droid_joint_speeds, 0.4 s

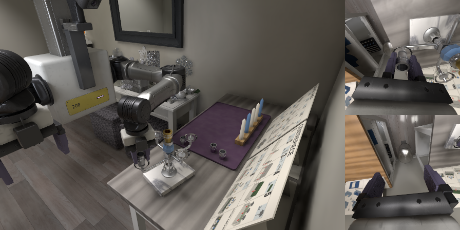R joints 110 57 -87 98 -76 108 -136, 500 -340 332, 0 0 -100, 0 100 0, 94. L joints 92 4 -89 81 -88 92 -130, 513 -85 171, 0 0 -100, 47 88 0, 29. Torso joints 357. Base. Camera 905 -400 593, -55 68 -48, 79 62 -2

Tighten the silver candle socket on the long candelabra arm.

[0.00, 0.00, 0.00, 0.00, 0.00, 0.00, 0.00, 0.00, -0.01, 0.00, 0.02, 0.00, -0.02, 0.02, -1.56, 0.53, 0.000, 0.000, 0.000, 0.000]
